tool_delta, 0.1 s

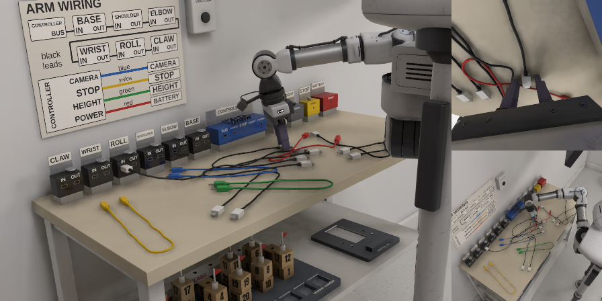R 133 440 1390, 20 98 3, -18 0 98, 32. Base. Camera 460, -2 31 95, 100 6 0

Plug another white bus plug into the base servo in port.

R501500505500500500500 B500500500
